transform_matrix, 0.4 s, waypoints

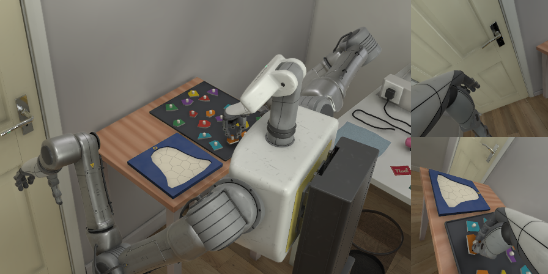R 406 -477 48, 0 0 -100, 91 40 0, 0, tips 17 39 135, 17 64 136, 7 47 77, -11 44 68. L 635 225 225, 0 0 -100, -100 0 0, 104, tips 9 10 133, 25 -112 135, 6 -113 135, -11 -113 131. Base. Camera -297 971 1341, 38 -68 -63, -86 -51 3
right matrix: -0.404 0.915 -0.003 0.406 0.915 0.404 0.001 -0.477 0.002 -0.002 -1.000 0.048; gripper: 0.000; thumb: 0.017 0.039 0.135; index: 0.017 0.064 0.136; middle: 0.007 0.047 0.077; ring: -0.011 0.044 0.068
left matrix: 0.000 -1.000 -0.002 0.635 -1.000 0.000 0.002 0.225 -0.002 0.002 -1.000 0.225; gripper: 0.104; thumb: 0.009 0.010 0.133; index: 0.025 -0.112 0.135; middle: 0.006 -0.113 0.135; ring: -0.011 -0.113 0.131
base: 0.000 0.000 0.000

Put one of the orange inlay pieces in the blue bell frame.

right matrix: -0.615 0.789 -0.004 0.422 0.789 0.615 0.000 -0.391 0.002 -0.003 -1.000 0.073; thumb: 0.017 0.042 0.134; index: 0.018 0.060 0.135; middle: 0.007 0.047 0.078
left matrix: 0.000 -1.000 -0.002 0.635 -1.000 0.000 0.001 0.226 -0.001 0.002 -1.000 0.224
